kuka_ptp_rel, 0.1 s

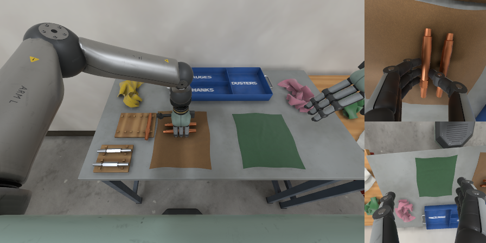R joints -4 126 9 117 -75 34 36, 405 -446 288, 0 0 -100, 0 100 0, 126, tips 0 -75 145, 23 74 147, 0 74 147, -23 74 147. L joints 97 7 -117 89 -64 8 -7, 507 2 23, -1 0 -100, 100 0 -1, 12, tips 0 14 143, 23 -15 146, 0 -15 146, -23 -16 146. Torso joints 769. Base. Head 0 54. Camera 128 -2 625, 58 0 -81, 0 -100 0

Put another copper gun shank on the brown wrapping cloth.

L: PTP_REL {A1 -0.30, A2 -0.11, A3 -0.16, A4 -0.33, A5 0.18, A6 -0.15, A7 -0.18}
L: GRIP(0.0)
